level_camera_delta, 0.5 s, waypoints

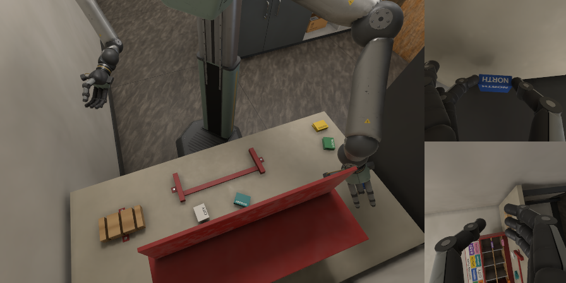R -522 682 631, -20 18 -96, 3 98 17, 30, tips 0 -24 144, 23 23 146, 0 23 147, -23 23 147. L 506 777 316, 49 87 1, 0 -1 100, 51, tips 0 35 145, 23 -89 139, 0 -33 146, -23 -90 139. Base. Camera 858, -2 85 53, 100 2 0

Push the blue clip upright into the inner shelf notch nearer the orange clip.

R499500500500500500501t500500500i500500500m500501500r500500500 L362473529502540509485t500491498i500509505m500514497r500510506 B500500500
